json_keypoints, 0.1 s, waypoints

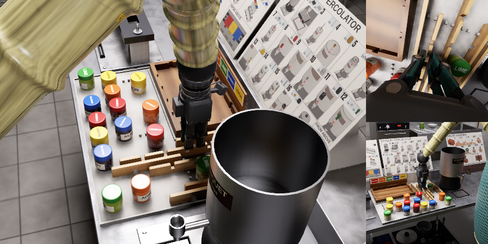R 718 -91 65, 0 0 -100, -36 -93 0, 16. Camera 232 -666 842, 45 56 -69, 80 -60 2
{"arm": {"points": [718.0, -91.3, 184.8, 725.0, -74.1, 64.8, 712.0, -108.1, 64.7]}}

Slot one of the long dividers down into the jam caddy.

{"arm": {"points": [715.3, -90.7, 172.7, 722.3, -73.6, 52.8, 709.3, -107.6, 52.7]}}
